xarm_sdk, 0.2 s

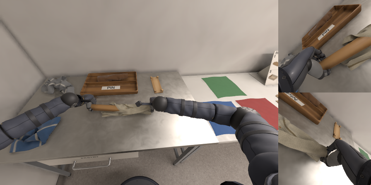R 532 -133 894, 0 0 -100, 99 -12 0, 0, tips 17 38 125, 21 52 126, 8 48 126, -13 47 122, -28 49 109. L 590 256 898, 0 0 -100, -99 13 0, 36, tips 16 -20 125, 21 -71 125, 4 -71 125, -13 -70 122, -28 -66 109. Base. Head -6 46. Camera 131 -7 1481, 69 -7 -72, -10 -100 0
right.set_servo_cartesian([532.4, -132.8, 894.0, 179.9, 0.0, 83.2])
right.set_gripper_position(0)
right.move_thumb(16.8, 37.9, 124.9)
right.move_index(21.3, 51.6, 126.0)
right.move_middle(7.8, 47.8, 125.9)
right.move_ring(-12.9, 47.1, 121.9)
right.move_little(-28.1, 48.8, 109.4)
left.set_servo_cartesian([589.8, 256.4, 897.9, -179.9, 0.0, -97.6])
left.set_gripper_position(315)
left.move_thumb(16.2, -20.4, 124.6)
left.move_index(20.5, -70.7, 125.4)
left.move_middle(4.1, -71.1, 125.3)
left.move_ring(-13.2, -70.2, 121.6)
left.move_little(-28.1, -66.2, 109.4)
base.move(0.0, 0.0, 0.0)
head.move(-5.7, 45.9)

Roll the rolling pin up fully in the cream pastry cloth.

right.set_servo_cartesian([529.6, -159.5, 894.8, 179.9, 0.0, 83.8])
right.set_gripper_position(5)
right.move_thumb(18.8, 69.3, 109.7)
right.move_index(19.4, 33.1, 117.5)
right.move_middle(4.7, 38.6, 120.7)
right.move_ring(-12.8, 47.1, 121.9)
right.move_little(-28.0, 48.8, 109.4)
left.set_servo_cartesian([590.5, 260.7, 898.9, -179.9, -0.1, -97.6])
left.set_gripper_position(184)
left.move_thumb(17.9, -51.9, 114.5)
left.move_index(20.0, -52.9, 120.4)
left.move_middle(4.5, -60.8, 122.2)
left.move_ring(-12.2, -67.1, 121.0)
left.move_little(-28.0, -66.1, 109.4)
head.move(-5.7, 46.0)
